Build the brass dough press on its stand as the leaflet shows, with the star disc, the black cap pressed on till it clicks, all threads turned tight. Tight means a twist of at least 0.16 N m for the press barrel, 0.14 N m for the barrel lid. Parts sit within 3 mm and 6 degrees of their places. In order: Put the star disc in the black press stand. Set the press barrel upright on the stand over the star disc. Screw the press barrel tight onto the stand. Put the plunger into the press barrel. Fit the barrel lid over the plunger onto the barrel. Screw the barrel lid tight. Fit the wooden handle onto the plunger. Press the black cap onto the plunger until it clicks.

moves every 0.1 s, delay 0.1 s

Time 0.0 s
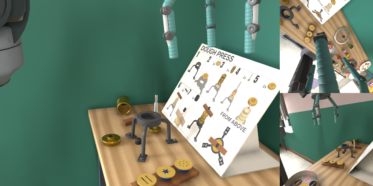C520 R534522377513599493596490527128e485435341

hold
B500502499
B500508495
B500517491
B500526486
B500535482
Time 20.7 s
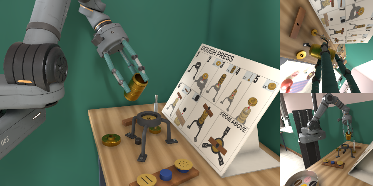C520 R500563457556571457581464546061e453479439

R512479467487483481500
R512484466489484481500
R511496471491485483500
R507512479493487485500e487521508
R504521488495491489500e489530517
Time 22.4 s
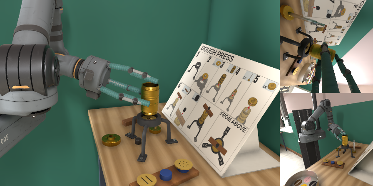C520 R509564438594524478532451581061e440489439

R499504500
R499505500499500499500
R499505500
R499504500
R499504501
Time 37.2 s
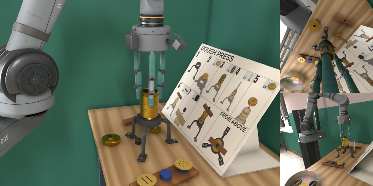C520 R509567437500600500501500600051e468469401

R500500501500542500500
R500500501500548500500
R500500501500552500500
R500500500500553500500
R500500500500553500500
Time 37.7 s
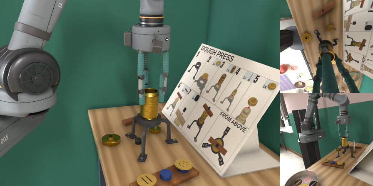C520 R509567437500600500578500563051e468469402

R500500500500553500500
R500500500500553500500
R500500500500553500500
R500500500500553500500
R500500500500552500500
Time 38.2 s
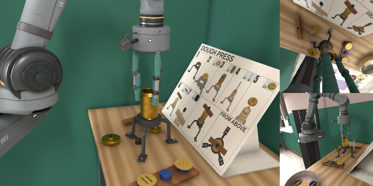C520 R509567437500600500595500470051e468468403

R500500500500552500500
R500500500500553500500
R500500500500553499500
R500500500500553499500
R500500500500553500500e499500499
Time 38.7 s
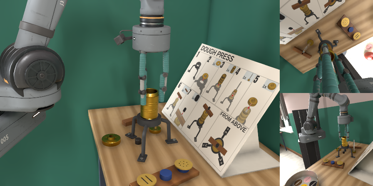C520 R509567437500600500528500404051e467467404

R500500500501553500500
R499500500501553500500
R499500500500553500500
R499500500500553500500
R499500500500552500500
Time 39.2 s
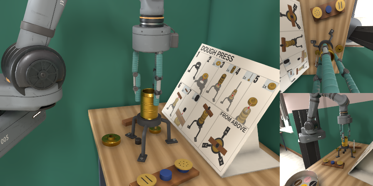C520 R509567437500600500443501418051e467467405

R499500500500552500500
R499500500500553500500
R499500500500553500500
R499500500500553500500
R499500500500553500500
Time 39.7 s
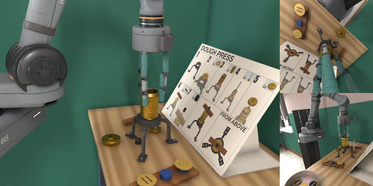C520 R509567437501600500401501511051e465466408

R499500501500553500500
R499500501501553500500
R499500501501551500500
R499500501500544500500
R499500501500534500511
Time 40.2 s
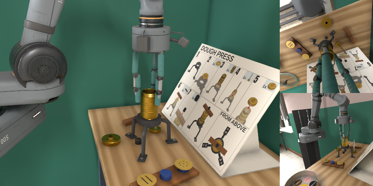C520 R509567437501600500443500582051e464466410

R499500501500519500500
R499500500500507501500
hold
R501500500500497500500
R501500500500485500500
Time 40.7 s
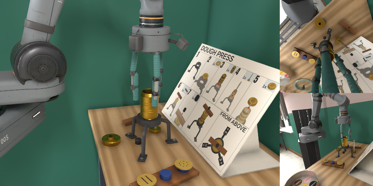C520 R509567437500600500464500593062e463466411

R500500500500470500500
R500500500500457500500
R500500500500449500500
R500500500500445500500
R500500500500445500500
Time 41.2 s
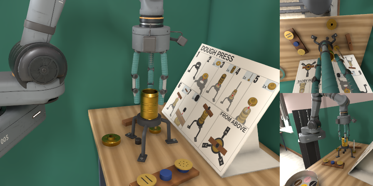C520 R509567437500600500408500540062e465466409

R500500500500445500500
R500500500500445500500
R500500500501445500500
R500500500501445500500
R500500500500445500500
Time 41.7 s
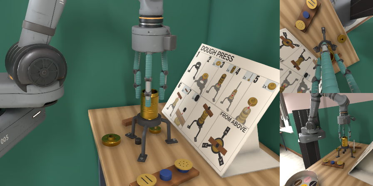C520 R509567437501600500418501442062e466466406

R500500500500444500500
R500500500500445500500
R501500500500445500500
R501500500500445500500
R500500500500445500500
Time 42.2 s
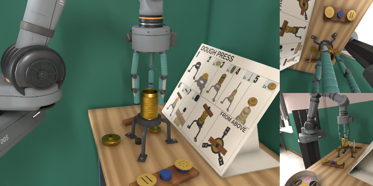C520 R509567437501600500508500400062e467467404

R500500500500445500500
R500500500500444500500
R500500500499445500500
R500500500499445500500
R500500500500445500500
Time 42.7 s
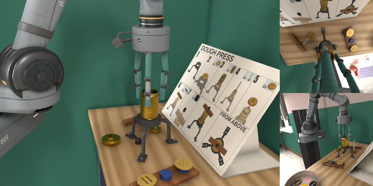C520 R509567437501600500584499446062e467468403

R500500500500445500500
R500500500500445500500
R500500500500445500500
R500500500500445500500
R500500500499444500500
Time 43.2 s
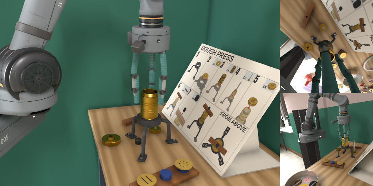C520 R509567437501600501590499544062e468468402

R500500500499445500500
R500500500500446500500
R500500500500454500500
R500500500500464500500
R500500500500480500500
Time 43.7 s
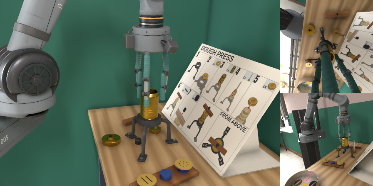C520 R509567437500600500512500599062e468469401

R500500500500493500500
hold
R500500500500500500482
hold
hold
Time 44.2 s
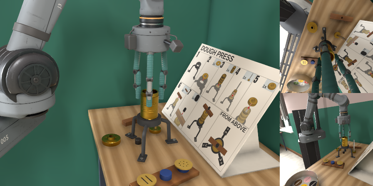C520 R509567437500600500505500600054e468469401

hold
hold
hold
R500500500500500500492
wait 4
R500500500500515500500
R500500500500531500500
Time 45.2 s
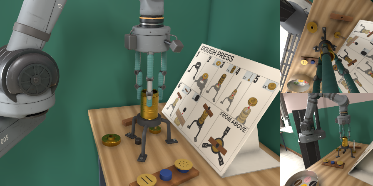C520 R509567437500600500505500600051e468469401

R500500500500543500500
R500500501500549500500
R500500501500553500500
R500500500500554500500
R500500500500554500500
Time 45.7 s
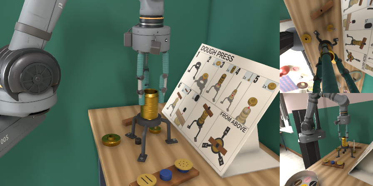C520 R509567437501600500574500567051e468469402

R500500500501554500500
R500500500501554500500
R500500500500554500500
R500500500500554500500
R500500500500554500500
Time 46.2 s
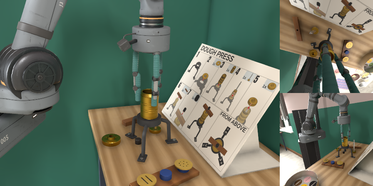C520 R509567437500600500593500464051e468468403

R500500500501554500500
R500500500501554500500e500500499
R500500500500554500500
R500500500500553500500
R500500500500548500500
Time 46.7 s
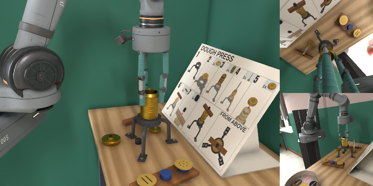C520 R509567437500600500529500404051e468468404

R500500500500541500500
R500500500500534500500
R500500500500528500500
R500500500500523500500
R500500500500519500500
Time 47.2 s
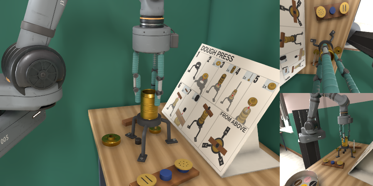C520 R509567437500600500455500411051e467467405

R499500500500514500500
R499500500500510500500
R499500500500506500500
hold
hold
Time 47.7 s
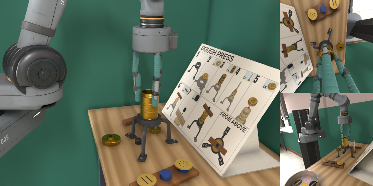C520 R509567437500600500439500421051e467467406

R499500500500501500515
hold
hold
hold
R501500500
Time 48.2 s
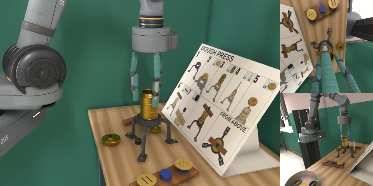C520 R508567437500600500438500421066e467467406

hold
R500498500
R500489500
R501479501500499499496
R502472507500491497500
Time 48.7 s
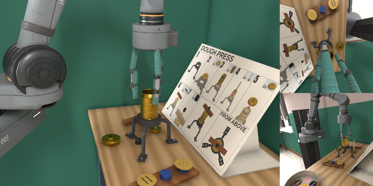C520 R509564437500600500438500421066e466467405

R503472514500481496488
R505479520499472494500
R506487523499466492489
R507491524499463491500
R506492522499463492488
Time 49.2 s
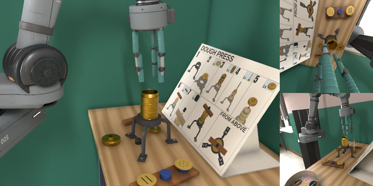C520 R511553446511599502480504402048e461465406

R506493522500463492500
R506496521500463492487
R505505518500463491500
R503514514500463491500
R502521508500463492500
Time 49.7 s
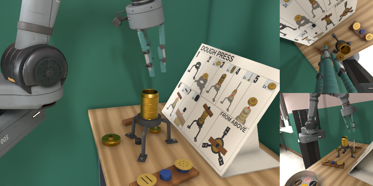C520 R514553458523596514553500415030e460465405

R501525503500465492500
R500524500500474494500
R499520499500485497500
R499511500500493499500
R500504500
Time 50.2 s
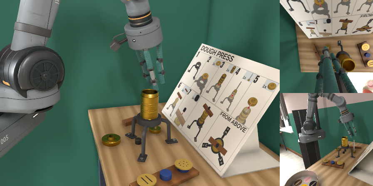C520 R514564459524594523582493444030e462466403

hold
hold
hold
R502506502496501505500
R504512503491501510500
R505518504486500514500
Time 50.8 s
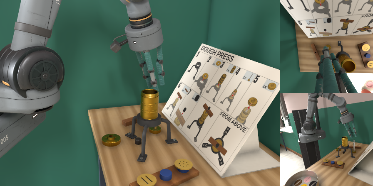C520 R514566459519596519582495444030e466468408

R503520503485500515500
R502519502489500512500
R501518501494500506500
R500515500
R500510500500500500470
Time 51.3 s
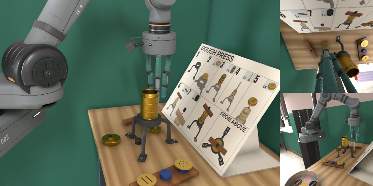C520 R516576460500600500583500444030e478477423

R500505500
hold
hold
hold
hold
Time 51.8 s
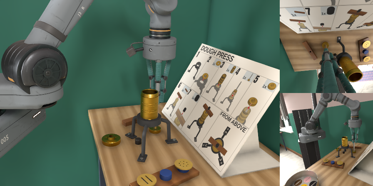C520 R516578460500600500583500444015e478478423

hold
hold
R500500500500500500516
hold
hold
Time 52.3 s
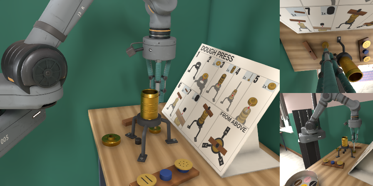C520 R516578460500600500583500444017e478478423

hold
hold
hold
R500494500
R500483500
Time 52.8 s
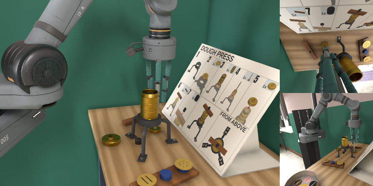C520 R516577460500600500583500444030e478477422

R500476500
R499476500
R500483500
R500492500
hold
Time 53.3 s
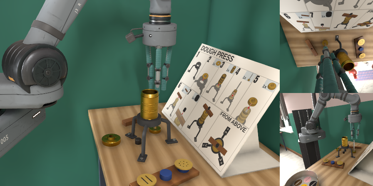C520 R516567460500600501583500444030e476475421

hold
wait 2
R500509500
R499518499
R499520499
R499517500
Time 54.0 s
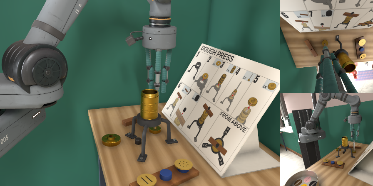C520 R515571460500600500583500444030e476476421

R500513500
R500511500
R500506500
hold
hold
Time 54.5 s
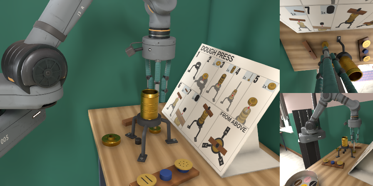C520 R515578460500600500583500444030e478477422

R500500500499500500470
R500500500
hold
hold
hold
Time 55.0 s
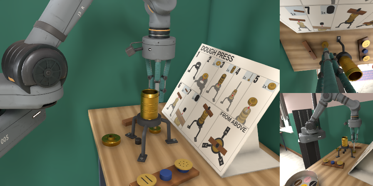C520 R515577460500600499583500444010e478478423

hold
hold
hold
hold
hold
R501488500502499498500
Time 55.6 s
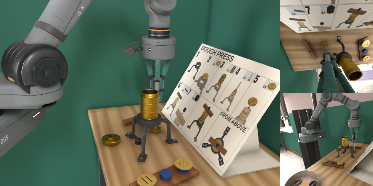C520 R515577460500600500583500444008e478478423

R501474500504496495500
R501459501508491489500
R501450501511485484500
R501445500509481484500
R500444498505479486500
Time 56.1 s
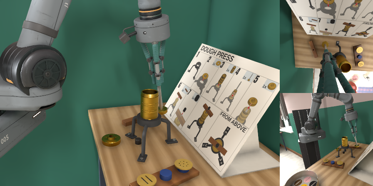C520 R516559461517597515590490458007e467469411

R499446495499478491500
R497448489495477496500
R495455481491479502500
R492466472488481507500
R489481464486483511500
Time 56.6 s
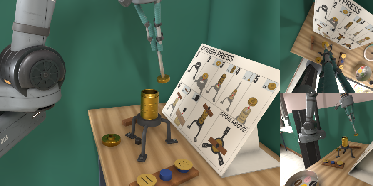C520 R514532454518597516598482498007e458464400

R487494460486486513500
R489504467489491511500
R493508478494495507500
R496506489497498503500
R498502496
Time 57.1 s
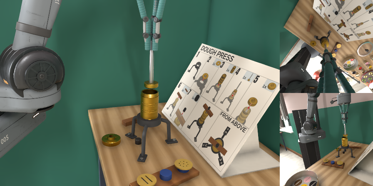C520 R509531438500600501598499519007e464466401

hold
hold
hold
hold
R500504500500500501500
R499509500
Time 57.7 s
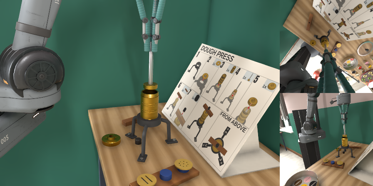C520 R509531438500600500598500519007e464466401

R499512500
R499513500
R500519500
R500528500
R500534500
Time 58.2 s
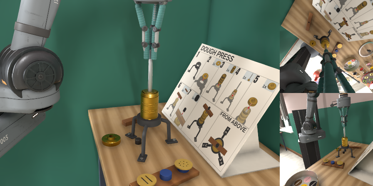C520 R509539438500600500598500519007e464466400

R500535500
R500532500
R500528500
R500522500
R500517500
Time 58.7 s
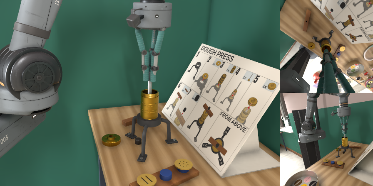C520 R509554438500600500598500519007e466467400

R500510500
R499510501499500501500
hold
hold
R500505500
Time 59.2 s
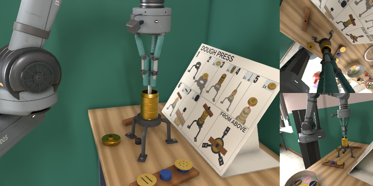C520 R509555437500600500598500519007e466467401

R500501500
R500500500
R499500500500500500525
hold
hold
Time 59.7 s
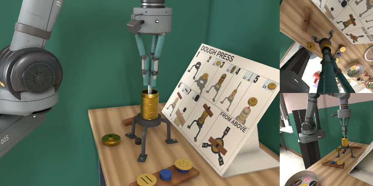C520 R509555437500600499598500519009e465467400

hold
R501501500
hold
R500499500
R500494500
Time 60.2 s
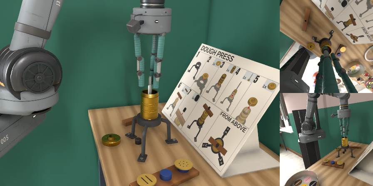C520 R509556437500600499598500519033e466467400

R499487501
R494477502
R487473503
R480483503502499498500
R474499504505497496509
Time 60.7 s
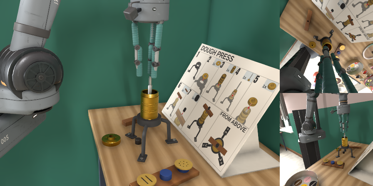C520 R505546438500600500598500519033e460465398

R470514504509492491500
R468525505513488486520
R469533505512485486500
R473536504508484490519e487499476
R479539504503484494500e503500493
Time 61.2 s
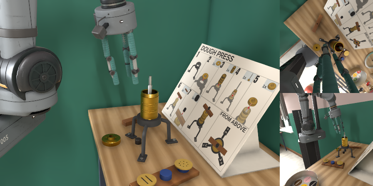C520 R491555440517597518592478533052e446463383

R482542503499484497517e511501509
R485544501495483500500e516505525
R488546501492483504500e520509535
R492548500491485506500
R495546499491487507500
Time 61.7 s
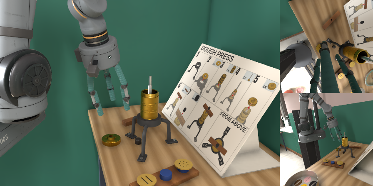C520 R482578441515597519577476560074e452464390

R497535499494491505500
R499524500497496503500
R500512499499499501500
hold
hold
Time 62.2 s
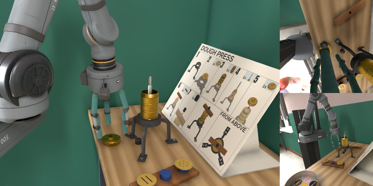C520 R480595441506599510569489571074e461471405

hold
hold
R499510501494500503500
R499519502490500506500
R500520503492500505500
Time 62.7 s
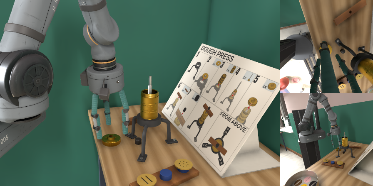C520 R480597441503600505569494572074e464474412

R500515501
R499507498499500500500
hold
R501500501
R501500501500500500478
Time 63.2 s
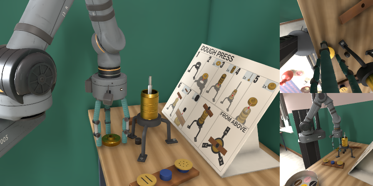C520 R480602441500600499569501572074e466477416

R500500500
hold
hold
hold
hold
